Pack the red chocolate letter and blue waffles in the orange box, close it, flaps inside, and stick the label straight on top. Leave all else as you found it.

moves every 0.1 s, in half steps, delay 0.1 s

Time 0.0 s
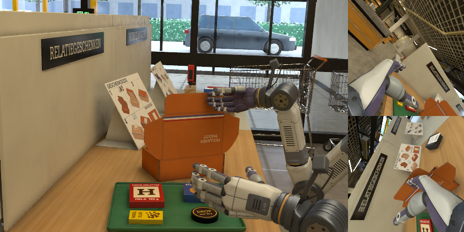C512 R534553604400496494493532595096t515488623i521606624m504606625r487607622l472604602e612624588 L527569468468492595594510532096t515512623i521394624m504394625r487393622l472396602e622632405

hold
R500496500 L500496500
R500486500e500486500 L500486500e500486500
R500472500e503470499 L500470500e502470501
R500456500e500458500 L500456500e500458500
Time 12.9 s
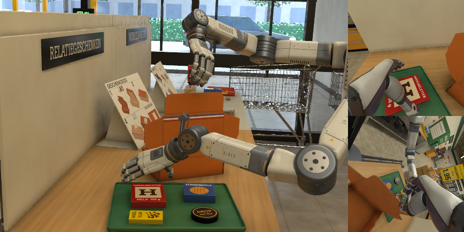C512 R521546618471594482551500414029t516526624i521570625m504571625r488571622l473573609e588523682 L485611571489583555599507510096t517521618i521386619m504385620r488384616l472387596e587581507

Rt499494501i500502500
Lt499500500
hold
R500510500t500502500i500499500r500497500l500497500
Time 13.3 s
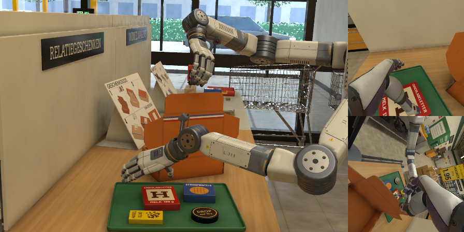C512 R521546618470594482551500414029t515525624i521569625m504570625r488571622l473573609e588523682 L485611571489583555599506510096t516521618i521385619m504385620r488384616l472387596e587581507

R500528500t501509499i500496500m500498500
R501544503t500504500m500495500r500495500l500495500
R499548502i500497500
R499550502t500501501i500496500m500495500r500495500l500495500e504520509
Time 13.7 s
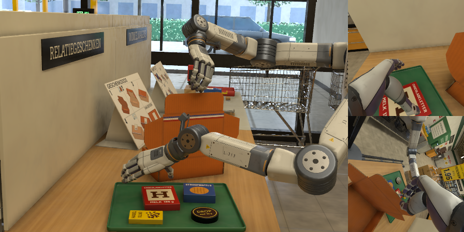C512 R521550618470594483551500414022t515530624i521566625m504568625r488568622l472570609e588526683 L485611571489583555599507510096t515521618i521385619m504385620r488384616l472387596e587581507

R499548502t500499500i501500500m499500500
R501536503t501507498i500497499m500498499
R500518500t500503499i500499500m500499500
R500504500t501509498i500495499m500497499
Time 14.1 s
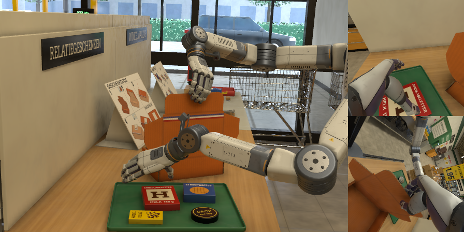C512 R521560619471594483551500414019t515531624i521564625m504565625r488563622l472565609e589530684 L485611571489583555599507510096t515521618i521385619m504385620r488384616l472387596e587581507

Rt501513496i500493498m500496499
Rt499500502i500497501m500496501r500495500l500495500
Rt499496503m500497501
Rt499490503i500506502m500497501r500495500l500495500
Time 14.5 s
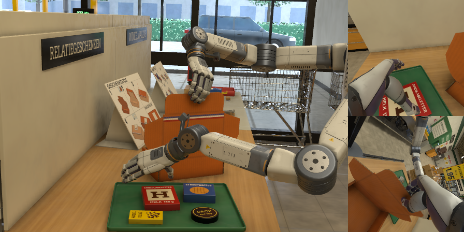C512 R521561619470594482551500414006t516538623i521559625m504560625r488560622l472562609e589531684 L485611571489583555599506510096t515521618i521385619m504385620r488384616l472387596e587581507

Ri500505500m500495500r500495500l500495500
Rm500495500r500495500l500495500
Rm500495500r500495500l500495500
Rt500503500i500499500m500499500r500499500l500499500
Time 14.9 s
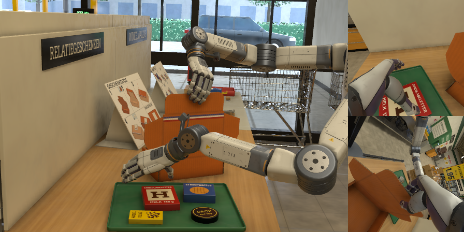C512 R521561619470594482551500414013t515531625i521564625m504555626r488554622l472556609e589531684 L485611571489583555599506510096t515521618i521385619m504385620r488384616l472387596e587581507

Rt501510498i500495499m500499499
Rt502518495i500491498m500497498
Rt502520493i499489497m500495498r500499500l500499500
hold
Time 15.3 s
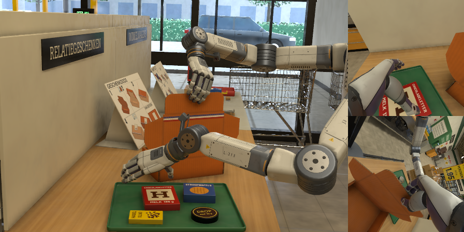C512 R521561619470594482551500414000t516541623i521557624m504554625r488553622l472555609e589531684 L485611571489583555599506510096t515521618i521385619m504385620r488384616l472387596e587581507

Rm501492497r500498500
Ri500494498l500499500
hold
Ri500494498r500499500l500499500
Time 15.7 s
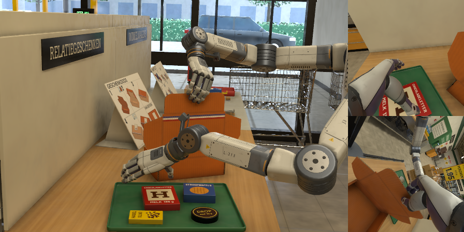C512 R521561619470594482551500414000t516542623i520556624m504553625r488552622l472554609e589531684 L485611571489583555599506510096t515521618i521385619m504385620r488384616l472387596e587581507

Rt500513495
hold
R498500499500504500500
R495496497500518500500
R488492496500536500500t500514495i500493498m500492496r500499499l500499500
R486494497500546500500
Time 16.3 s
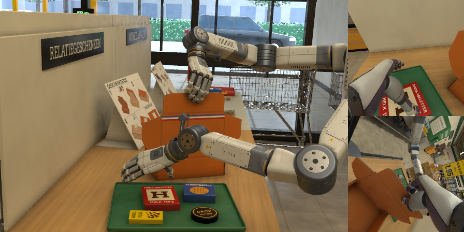C512 R521560618470594484547500412000t516542623i521556624m504553625r488551622l472553609e589531685 L485611571489583555599506510096t515521618i521385619m504385620r488384616l472387596e587581507

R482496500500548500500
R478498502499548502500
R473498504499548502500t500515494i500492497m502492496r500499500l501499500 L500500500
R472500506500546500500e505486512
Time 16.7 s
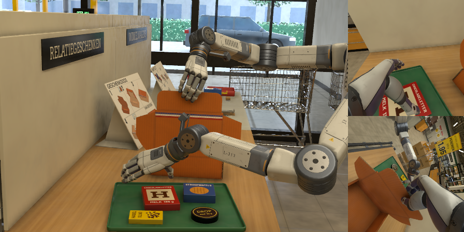C512 R516560619466594496510500401000t516542623i521556625m503552625r488551621l472552609e591530690 L485611571489583555599506510096t515521618i521385619m504385620r488384616l472387596e587581507

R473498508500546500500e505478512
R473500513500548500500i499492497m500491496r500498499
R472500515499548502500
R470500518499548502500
